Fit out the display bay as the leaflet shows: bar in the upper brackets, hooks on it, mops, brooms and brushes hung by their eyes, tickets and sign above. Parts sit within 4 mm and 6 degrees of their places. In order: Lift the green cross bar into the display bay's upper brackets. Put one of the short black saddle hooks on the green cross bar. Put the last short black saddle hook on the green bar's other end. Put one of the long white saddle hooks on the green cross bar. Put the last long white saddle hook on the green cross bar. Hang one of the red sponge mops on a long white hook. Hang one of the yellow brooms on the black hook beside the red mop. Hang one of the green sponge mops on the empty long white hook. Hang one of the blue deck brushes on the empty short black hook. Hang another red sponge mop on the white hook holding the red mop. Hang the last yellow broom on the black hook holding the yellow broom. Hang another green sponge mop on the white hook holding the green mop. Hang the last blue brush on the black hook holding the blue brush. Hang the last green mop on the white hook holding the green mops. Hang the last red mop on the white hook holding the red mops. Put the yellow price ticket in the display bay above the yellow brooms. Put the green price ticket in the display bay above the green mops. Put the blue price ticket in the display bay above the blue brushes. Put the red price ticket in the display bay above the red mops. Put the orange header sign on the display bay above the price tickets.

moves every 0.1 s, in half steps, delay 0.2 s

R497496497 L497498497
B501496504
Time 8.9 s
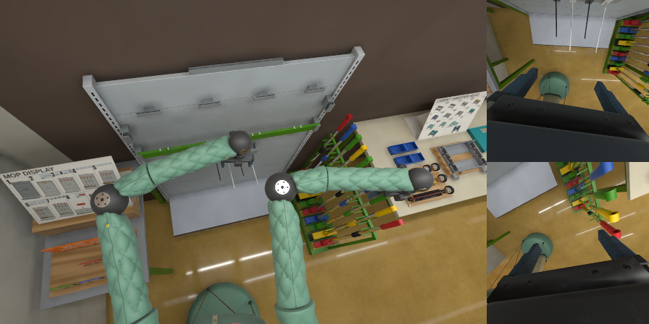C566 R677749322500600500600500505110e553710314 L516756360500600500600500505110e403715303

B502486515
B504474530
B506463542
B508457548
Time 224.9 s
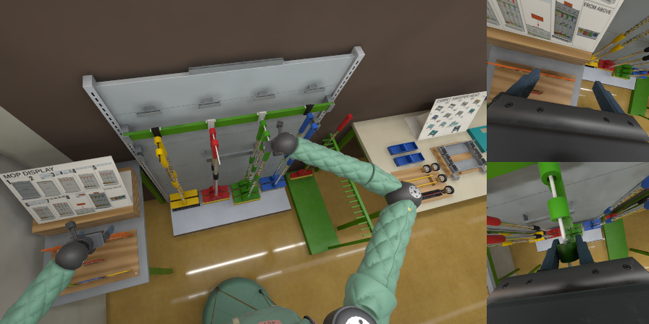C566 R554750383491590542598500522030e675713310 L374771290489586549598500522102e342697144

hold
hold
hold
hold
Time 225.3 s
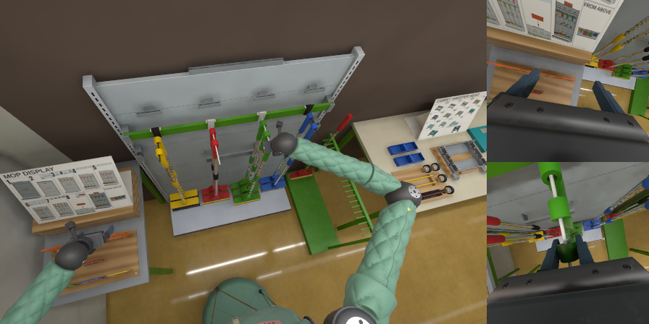C566 R554751383490590542598500522030e675713310 L374771289489586549598500522102e342697144

R503498499500500500530
hold
hold
hold
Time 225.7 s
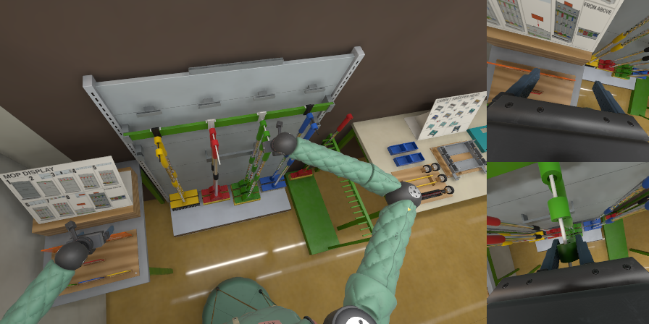C566 R554751383491590542598500522030e675713310 L374771289489586549598500522102e342697144

hold
R503498497
R504492495
R505478489
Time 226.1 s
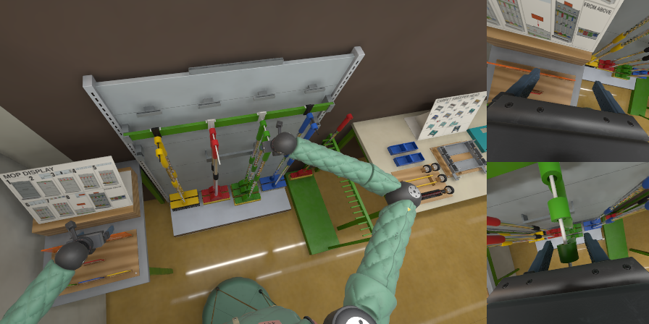C566 R554751383491590542598500522060e675713310 L374771289489586549598500522102e341697144

R509458480
R518434471
R535428472
R561440486e533472475
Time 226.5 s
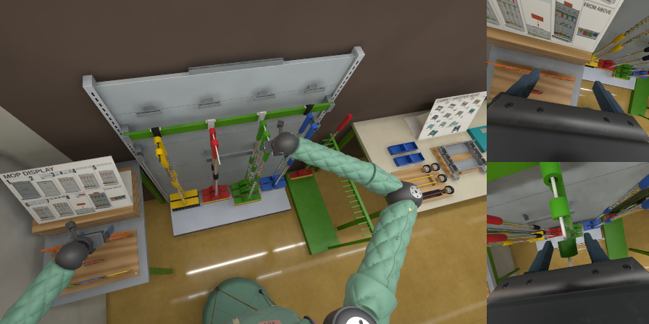C566 R554747381491590542598500522060e676712309 L374771290489586549598500522102e342697144

R584462503e551476459
R604482518
R614492525
R617496526
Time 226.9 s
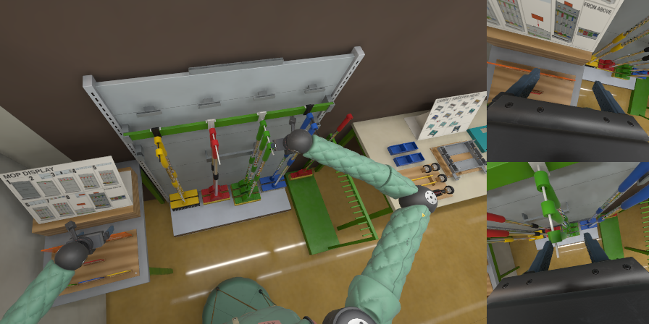C566 R565735378491590542598500522060e684706302 L374771289489586549598500522102e342697144

R614496525
R613496527
R613494527e541488448
R614494525e538486449
